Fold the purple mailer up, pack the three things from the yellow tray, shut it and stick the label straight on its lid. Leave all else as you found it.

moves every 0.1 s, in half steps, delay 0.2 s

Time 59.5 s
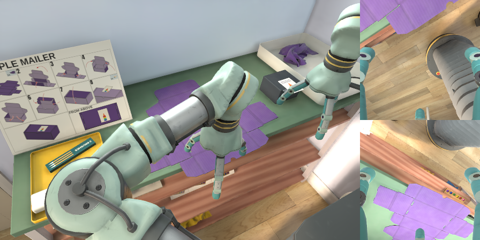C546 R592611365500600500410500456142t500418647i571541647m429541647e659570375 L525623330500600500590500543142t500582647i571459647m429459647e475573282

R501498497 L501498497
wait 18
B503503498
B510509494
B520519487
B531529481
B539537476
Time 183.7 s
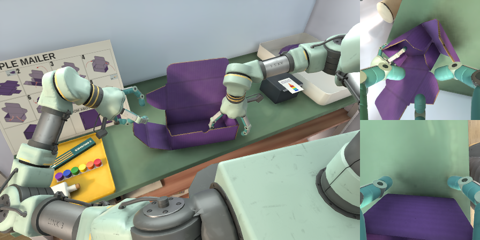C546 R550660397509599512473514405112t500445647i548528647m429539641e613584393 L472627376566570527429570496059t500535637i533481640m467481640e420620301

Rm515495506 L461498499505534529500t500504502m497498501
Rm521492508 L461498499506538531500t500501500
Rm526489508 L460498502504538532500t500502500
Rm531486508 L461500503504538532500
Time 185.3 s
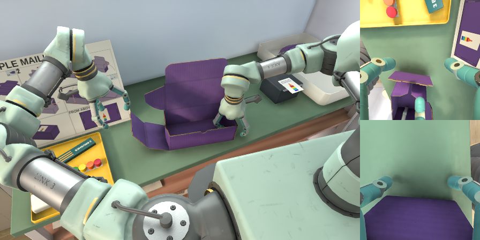C546 R550660397510599512473514405077t500445647i548528647m476516643e612584393 L447628380518598501425513564085t500550647i544475647m456475646e418589314

Rm479511505 L498562505494510538500
Rm475514505 L503560505494504531500
Rm470516504 L505540502496502521500
Rm466518503
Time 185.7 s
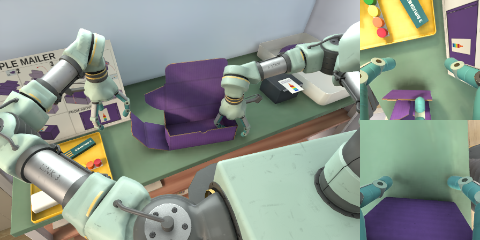C546 R551660397512599512473515405078t500445647i548528647m475516644e612584393 L445636382495600498433498574085t500550647i544475647m456475646e421588320

Rm462520502
Rm459522500 L502500499
Rm457523498
Rm458523496
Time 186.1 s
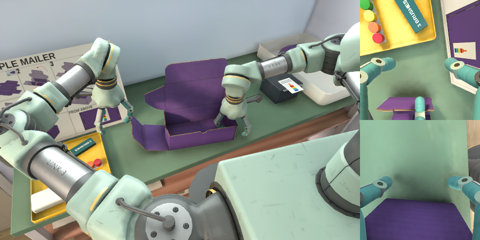C546 R551660397511599512473515405082t500445647i548528647m469519645e612583393 L445639382488599497433494574084t500550647i544475647m457475646e422588321

Rm461522495
Rm465520494 Lm498499501
L497500499
Rm475516495
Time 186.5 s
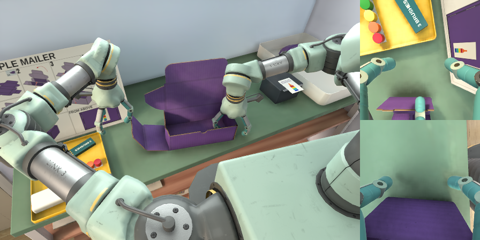C546 R551659397510599512473515405094t500445647i548528647m453526645e613583393 L445639382488599497433494574084t500550647i544475647m457476646e422589321

Rm482513497 Lm499499500
Rm489509499 L499500498m499499500
Rm495506501
Rm502502503
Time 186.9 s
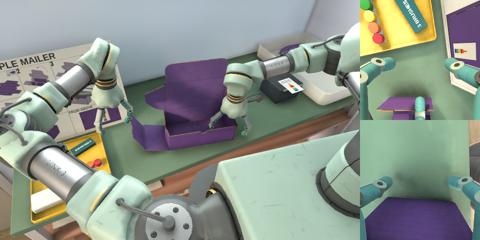C546 R551660397509599512473514405107t500445647i548528647m435536643e613584393 L445640382488599497433494574085t500550647i544475647m456475647e422589321

Rm509499504
Rm514496505 Lm499499499
Rm518494505 L507500501
Rm522491505 L520500503502500499500
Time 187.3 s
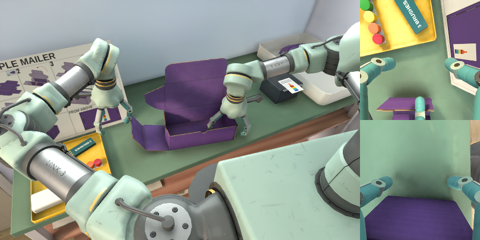C546 R550660397508599512472514405111t500445647i548528647m430539643e614584393 L445640382488599497433494574085t500550647i544475647m456475647e422589320

Rm525490505 L533500507505500493500
Rm528488504 L541500507509500483500
Rm531487504 L543502508513500474500
Rm534485503 L543502508516502466500
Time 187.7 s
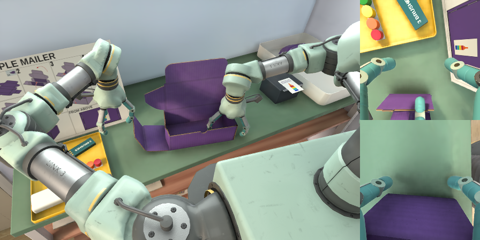C546 R549660397507599512473514405109t500445647i548528647m433537644e613584393 L448640382490600498433495574084t500550647i544475647m457475646e422589321

Rm536484502 L542502509517502461500e494556476
Rm536484501 L542500509518502458500
Rm534485500 L542502509517502456500
Rm525489499 L542502509517502456500m499499501
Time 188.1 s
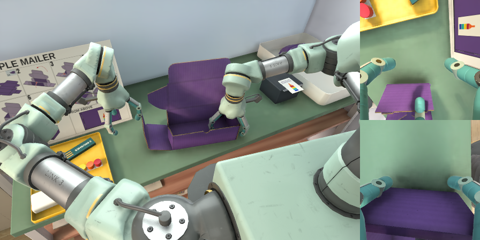C546 R549659397507599512473514405098t500445647i548528647m447531645e613584393 L455641384510599507433501574085t500550647i543475647m456475646e421596318

Rm515493500 L547504511518504458500
Rm505498502 L556506515521504459500
Rm496503504 L567510518522506458500
Rm488507505 L572512519522506458500m501500500
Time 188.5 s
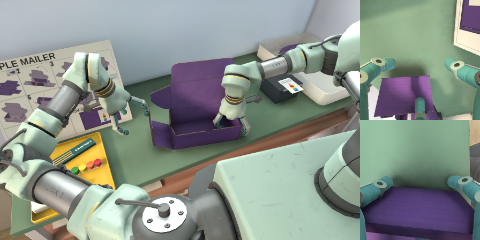C546 R550660397511599512473514405077t500445647i548528647m477516643e612584393 L464641387537591518436511576086t500550647i543475647m455474647e421608313

Rm482510505 L574512518521506463500
Rm477512505 L574510518519504473500
Rm472515504 L576506517517504481500m500501500
Rm468517504 L574504518516502487500
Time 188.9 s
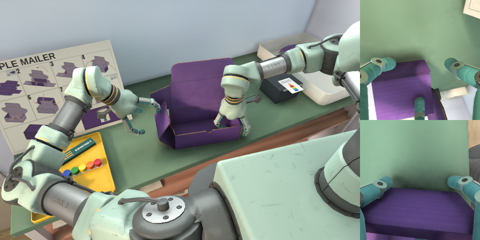C546 R551660397512599512473515405077t500445647i548528647m476516644e612584393 L475643390555580526441515580085t500550647i543475647m456474647e423616311

Rm463519502 L562502516513502490500
Rm459521501 L538502511
Rm457522499
Rm458523497
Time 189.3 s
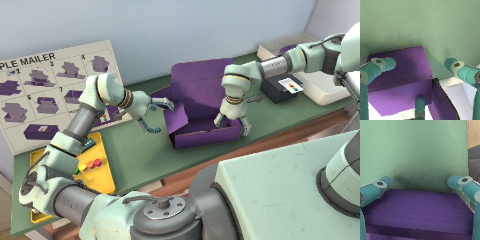C546 R551660397512599512473515405081t500445647i548528647m470518644e612583393 L486643393561573531444512582085t500550647i543475647m456474647e427624312

Rm459522496
Rm463521495
hold
L502500499t500496500i497502500m504502500
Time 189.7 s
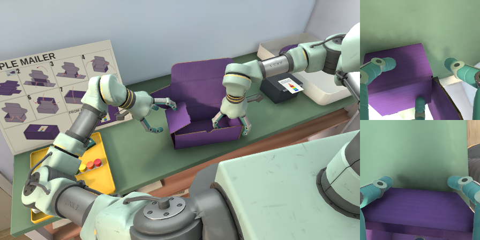C546 R551659397510599512473514405096t500445647i548528647m450527645e613583393 L487644393562572532444512582085t500550647i543475647m456475647e428625312

Rm479514496 L506502499499496503500t500495500i496502500
Rm485511497 L512504498499492507500t500495500i496502500
Rm492508499 L519510497498486513500t500499500i499501500m501501500
Rm499504501 L523514496495482516500t500495499i494504499m506504499
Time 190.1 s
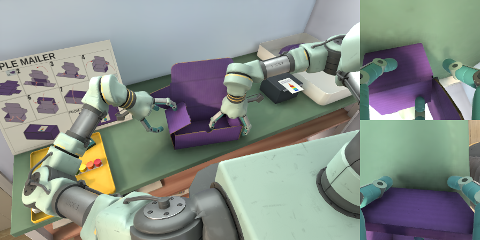C546 R551660397508599512473514405109t500445647i548528647m433536643e614584393 L488644393560573533442511581078t500546647i540477647m458475647e428625313

Rm506501503 L526518497495480516500t500492499i489506498m512507498
Rm512497505 L523520496496480518500m511506498
Rm516495505 L517524497503484519500t500492498i491505498m511507499
Rm520493506 L509526500511488524500t500498499i498501499m504503500
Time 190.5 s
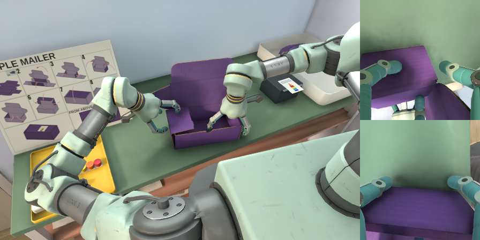C546 R550660397508599512472514405111t500445647i548528647m430539642e614584393 L491646393551578536434508575064t500540646i533481646m464479646e429625314

Rm524491505 L505528502518492524500t500499498
Rm527490505 L504528503521494525500i501499499
Rm530488504 L504528503521496525500i500500499m501501500
Rm533486504 L504528503519496526500t500499499i499501499m502501500
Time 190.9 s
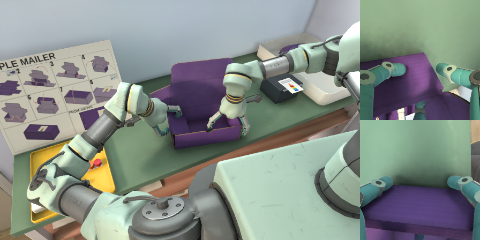C546 R549660397507599512473514405109t500445647i548527647m433537644e613584393 L492651393537581546429493570055t500536644i529483644m468482645e430627314

Rt500497500i495498500m516493505 L506526503512494530500t500498499i498501498m504502499
Rt500503500i489494499m516492504 L509522504504494532500t500497498i497502498m505503498
Rt500508500i484492499m520489503 L512518505498494533500t500497498i496502498m507503498
Rt500510500 L511514508496494534500t500497498i496502498m507503498e508440564
